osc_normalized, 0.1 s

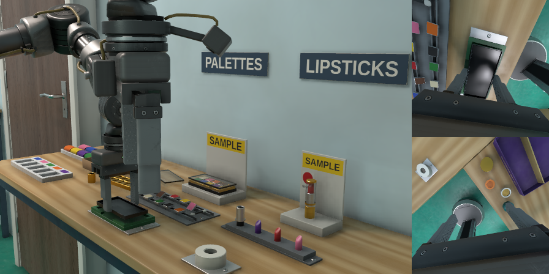R 479 -323 1083, 0 0 -100, 0 -100 0, 110. L 509 165 878, 0 0 -100, -91 -40 0, 57. Camera 409 -807 1207, 28 94 -19, 96 -29 0

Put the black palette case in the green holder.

[0.000, 0.000, 0.000, 0.000, 0.000, 0.000, -1.00, 0.001, 0.000, -0.016, 0.000, 0.000, 0.000, 0.03]
